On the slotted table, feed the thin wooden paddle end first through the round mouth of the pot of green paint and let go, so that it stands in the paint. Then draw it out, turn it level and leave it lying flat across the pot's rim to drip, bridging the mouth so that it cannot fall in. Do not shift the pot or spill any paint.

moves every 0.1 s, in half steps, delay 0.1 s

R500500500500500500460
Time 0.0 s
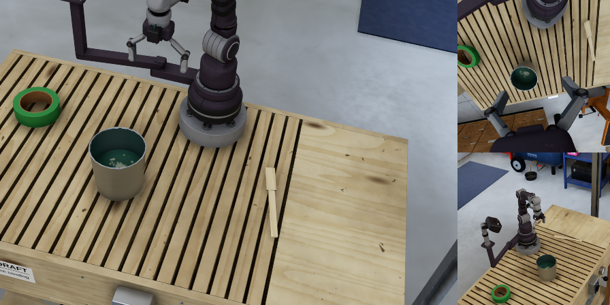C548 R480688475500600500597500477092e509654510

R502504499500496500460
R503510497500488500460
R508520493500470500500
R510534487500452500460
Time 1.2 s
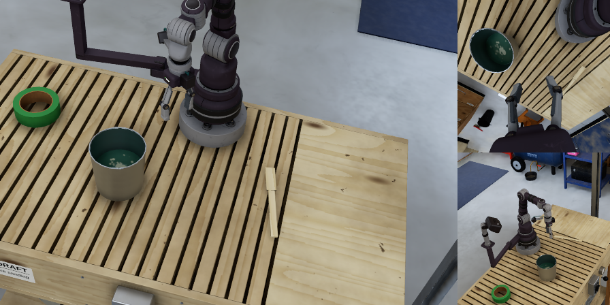C548 R492707463500600500572500569046e509654508

R594568434499396498500
R599568436497396499500
R603568439497394499500
R608568441499394498500
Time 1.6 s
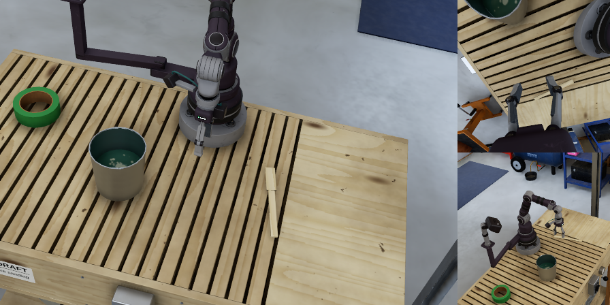C548 R507718452500600500522500598046e509656499

R611568444500394500500
R613568450500396500500
R609568456497396499500
R606568463499396498500
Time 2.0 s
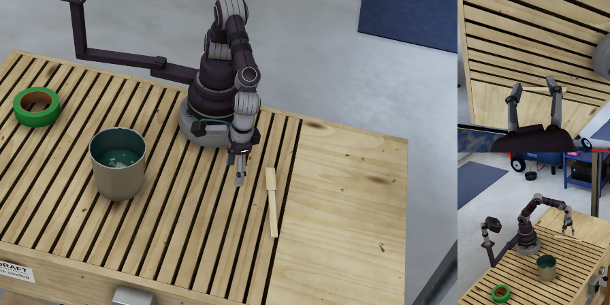C548 R524730444499600501464499593046e514662487

R596568470499394498500
R585568476499394498500
R572568480499396498500
R559566485499398498500
